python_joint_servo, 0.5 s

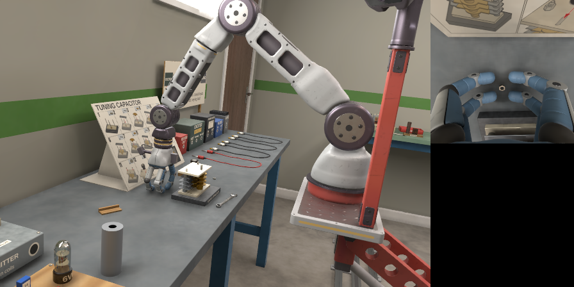R joints -1 46 106 0 27 92, 791 11 1, 1 0 -100, -1 -100 0, 20, tips 18 -18 130, 18 18 130, -18 18 130, -18 -18 130. Torso joints 482. Base. Camera 281 1070 442, 29 -93 -22, -94 -32 9
arm.servo_j([-0.021, 0.806, 1.851, -0.002, 0.478, 1.606])
arm.gripper.move(0.020)
arm.move_thumb(0.018, -0.018, 0.130)
arm.move_index(0.018, 0.018, 0.130)
arm.move_middle(-0.018, 0.018, 0.130)
arm.move_ring(-0.018, -0.018, 0.130)
torso.move(0.482)
base.move(0.000, 0.000, 0.000)

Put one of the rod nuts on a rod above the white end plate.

arm.servo_j([-0.024, 0.782, 1.934, -0.003, 0.418, 1.598])
arm.move_thumb(0.018, -0.018, 0.131)
